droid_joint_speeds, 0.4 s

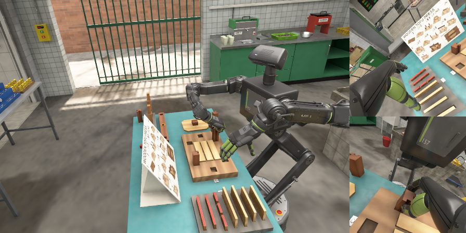R joints 86 23 -88 100 127 -100 -80, 305 -73 104, -10 -21 -97, -96 26 4, 23, tips 14 28 124, 24 65 125, 6 65 125, -10 43 56, -22 42 51. L joints -19 118 33 92 119 -63 -4, 481 382 313, 0 0 -100, -94 34 0, 96, tips 15 12 123, 21 -106 124, 4 -106 125, -13 -107 122, -28 -104 102. Torso joints 345. Base. Camera 938 972 903, -29 -82 -49, -93 36 -6

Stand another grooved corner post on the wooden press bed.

[-0.06, -0.01, -0.03, -0.01, -0.07, 0.03, -0.03, 0.92, 0.000, 0.000, 0.000, 0.000, 0.000, 0.000, 0.000, 0.000, 0.000, 0.000, 0.000, 0.000, 0.000, 0.000, 0.000, 0.00, 0.00, 0.00, 0.00, 0.00, 0.00, 0.00, 0.00, 0.000, 0.000, 0.000, 0.000, 0.000, 0.000, 0.000, 0.000, 0.000, 0.000, 0.000, 0.000, 0.000, 0.000, 0.000, 0.000, 0.000, 0.000, 0.000]
